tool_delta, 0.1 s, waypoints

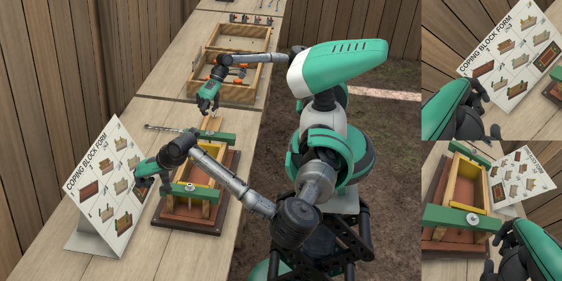R 20 984 1636, 0 100 -1, -63 -1 -78, 14, tips 17 26 107, 17 67 108, 6 43 74, -10 40 66, -22 39 59. L -141 872 1030, 0 100 0, 90 0 -44, 25, tips 16 -19 106, 17 -75 108, 6 -43 74, -9 -40 66, -21 -39 59. Base. Camera 1148, 1 56 83, 100 -3 0

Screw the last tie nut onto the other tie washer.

R467445503501500479501t500499500i500500500m500500500r500500499l500500500 L500500500500500501501t500500500m500500500r500500500l500500500 B500499500
